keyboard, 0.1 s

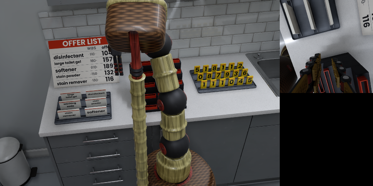R -144 917 1332, 0 100 0, 10 0 100, 26. Base. Camera 1142, -2 63 78, 100 3 0

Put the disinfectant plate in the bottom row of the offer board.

> a22 f9 w4 q2
